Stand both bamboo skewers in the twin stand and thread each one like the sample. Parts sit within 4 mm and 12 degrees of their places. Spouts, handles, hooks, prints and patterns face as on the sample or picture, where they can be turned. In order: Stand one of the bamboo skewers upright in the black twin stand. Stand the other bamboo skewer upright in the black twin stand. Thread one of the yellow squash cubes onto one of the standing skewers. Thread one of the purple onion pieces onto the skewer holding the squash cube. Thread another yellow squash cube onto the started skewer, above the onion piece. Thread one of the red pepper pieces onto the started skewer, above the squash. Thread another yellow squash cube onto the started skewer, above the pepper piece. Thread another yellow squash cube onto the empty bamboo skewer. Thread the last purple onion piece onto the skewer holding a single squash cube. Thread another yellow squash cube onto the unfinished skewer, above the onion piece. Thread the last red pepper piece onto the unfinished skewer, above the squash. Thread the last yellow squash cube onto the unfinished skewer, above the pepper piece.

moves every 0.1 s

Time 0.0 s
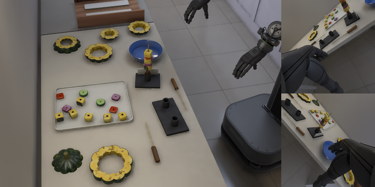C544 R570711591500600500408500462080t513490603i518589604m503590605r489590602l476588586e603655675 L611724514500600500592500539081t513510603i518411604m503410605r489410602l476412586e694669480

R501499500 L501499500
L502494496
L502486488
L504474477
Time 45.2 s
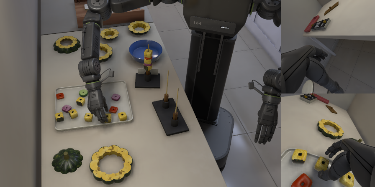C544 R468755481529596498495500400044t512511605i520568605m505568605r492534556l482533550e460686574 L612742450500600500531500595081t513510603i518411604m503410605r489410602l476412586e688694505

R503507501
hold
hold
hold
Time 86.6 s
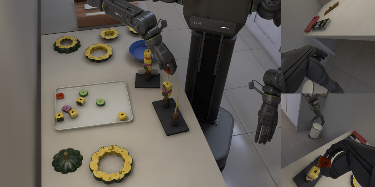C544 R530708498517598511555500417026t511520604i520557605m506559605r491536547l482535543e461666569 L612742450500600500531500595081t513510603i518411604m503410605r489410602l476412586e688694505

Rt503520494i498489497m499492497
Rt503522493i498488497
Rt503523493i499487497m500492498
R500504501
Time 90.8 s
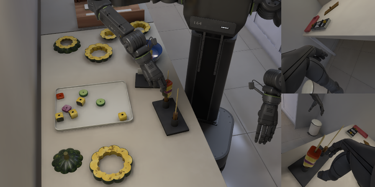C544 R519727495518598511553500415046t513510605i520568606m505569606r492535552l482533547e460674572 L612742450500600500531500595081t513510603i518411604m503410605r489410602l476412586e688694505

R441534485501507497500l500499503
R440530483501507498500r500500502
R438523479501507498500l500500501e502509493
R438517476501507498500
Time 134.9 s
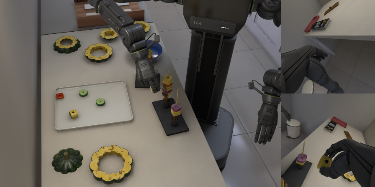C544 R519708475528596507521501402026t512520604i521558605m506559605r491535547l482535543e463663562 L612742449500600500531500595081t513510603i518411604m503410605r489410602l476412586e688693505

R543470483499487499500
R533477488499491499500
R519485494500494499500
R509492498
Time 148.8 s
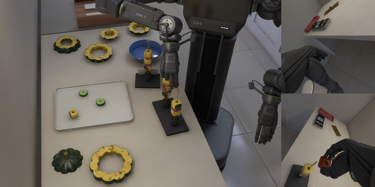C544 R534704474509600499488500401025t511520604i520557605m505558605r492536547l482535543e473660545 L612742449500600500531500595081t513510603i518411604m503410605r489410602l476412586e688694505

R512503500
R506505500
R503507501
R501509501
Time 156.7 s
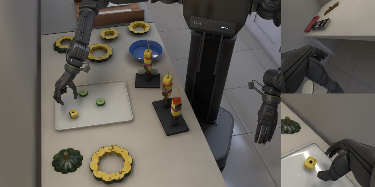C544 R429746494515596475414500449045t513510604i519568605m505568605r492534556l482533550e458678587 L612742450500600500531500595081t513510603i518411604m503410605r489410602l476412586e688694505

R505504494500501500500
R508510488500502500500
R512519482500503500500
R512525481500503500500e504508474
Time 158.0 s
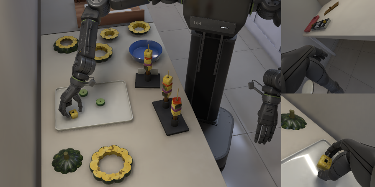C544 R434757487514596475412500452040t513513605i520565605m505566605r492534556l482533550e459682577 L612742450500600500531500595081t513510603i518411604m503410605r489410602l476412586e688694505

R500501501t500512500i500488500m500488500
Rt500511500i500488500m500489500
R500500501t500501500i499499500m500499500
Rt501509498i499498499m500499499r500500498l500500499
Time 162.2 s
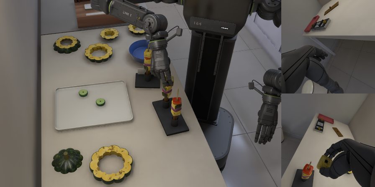C544 R529701475529596496488500401026t513519604i520558605m505558605r492536547l482535543e466663555 L612742450500600500531500595081t513510603i518411604m503410605r489410602l476412586e688694505

R519501499e508495486
R521502498m499490496
R519504499
R515505499
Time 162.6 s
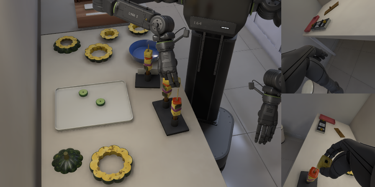C544 R535702474529596497488500401025t513519604i520557605m505558605r492536547l482535543e469662551 L612742449500600500531500595081t513510603i518411604m503410605r489410602l476412586e688693505

R509506500
R505507501
R502508501
R501510501
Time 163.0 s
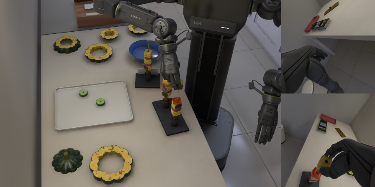C544 R537704474529596497488500401025t513519604i520557605m505558605r492536547l482535543e470662549 L612742449500600500531500595081t513510603i518411604m503410605r489410602l476412586e688693505

R500511501
R500513501
R499515502
R499518502
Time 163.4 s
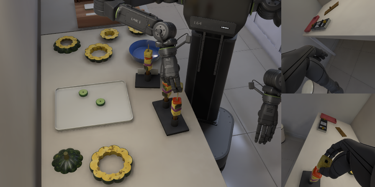C544 R537708474529596496488500401025t513519604i520557605m505557605r492536547l482535543e470665549 L612742450500600500531500595081t513510603i518411604m503410605r489410602l476412586e688693505

R499523501
R499526501
R499528501
R500528501e501510497
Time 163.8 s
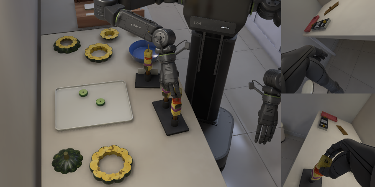C544 R537716473529596496488500401025t513519604i520557605m505557605r492536547l482535543e469668548 L612742450500600500531500595081t513510603i518411604m503410605r489410602l476412586e688693505

R500525501e501509497 Le499503500
R500520501
R500514501
hold
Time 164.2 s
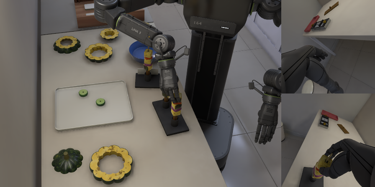C544 R537721473529595496488500401025t514519604i520557605m505557604r492536547l482535543e470671548 L613742450500600500531500595081t513510603i518411604m503410605r489410602l476412586e688694505

hold
R499505501t499521493m500491497
hold
hold
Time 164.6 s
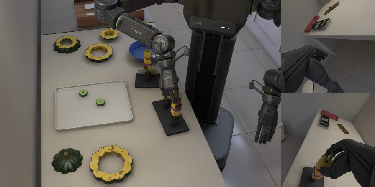C544 R537721473529595496488500401025t513520604i520557605m505557604r492536547l482535543e470671548 L612742450500600500531500595081t513510603i518411604m503410605r489410602l476412586e688694505

R499502502t499511498i500495499m500495499
R499499502t501500500i500500501m500499500
Rt500499500i500501500m500501500
R499498501t500499500i500502500m500502500
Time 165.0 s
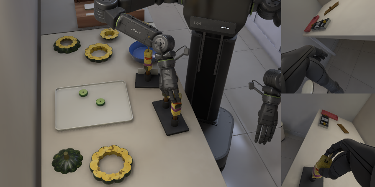C544 R537721473529596496488500401029t514517604i520559605m505559605r492536547l482535543e470671548 L612742449500600500531500595081t513510603i518411604m503410605r489410602l476412586e688694505

Rt500499500m500502500
R499496501t500498500i500503500m500503500
R497493502t500493500i500507500m500507500r500499503l500500502
R493488502t499494500i500507500m500507500l500499503
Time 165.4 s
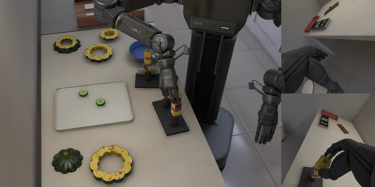C544 R536720474529596496488500401038t514513604i520564605m505564605r492535548l482535544e469670548 L612742449500600500531500595081t513510603i518411604m503410605r489410602l476412586e688694505

R483482504r500498506l500499505
R471477506l500499504
R462478506i500501500r500500503
R459481506r500500502
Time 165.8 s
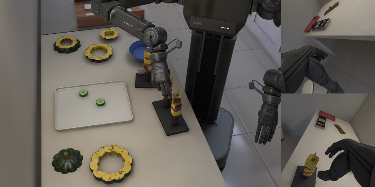C544 R527713475529596496488500401044t513510604i520567605m505567605r492534553l482533548e466668554 L612742450500600500532500595081t513510603i518411604m503410605r489410602l476412586e688694505

R466486505r500500502l500500501
R476489503
R487493502l501500501
hold
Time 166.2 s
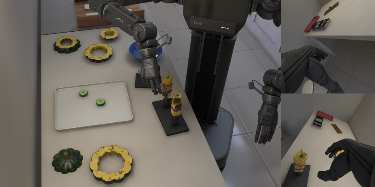C544 R520710476529596496488500401045t513510604i520568605m505567605r492534555l482533549e463667561 L612742450500600500531500595081t513510603i518411604m503410605r489410602l476412586e688694505

R498498501
hold
hold
hold
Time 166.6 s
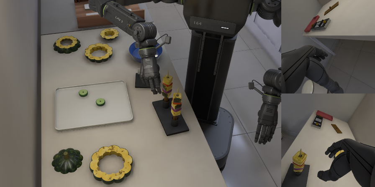C544 R519710476529596496488500401045t513510604i520568605m505567605r492534555l482533550e463667561 L612742450500600500531500595081t513510603i518411604m503410605r489410602l476412586e688694505

hold
hold
hold
hold
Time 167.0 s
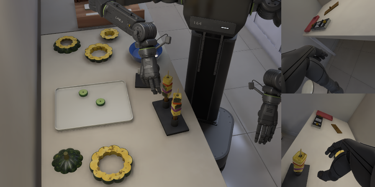C544 R519710476529596496488500401045t513510604i520568605m505567605r492534555l482533550e463667561 L612742449500600500531500595081t513510603i518411604m503410605r489410602l476412586e688694505

done
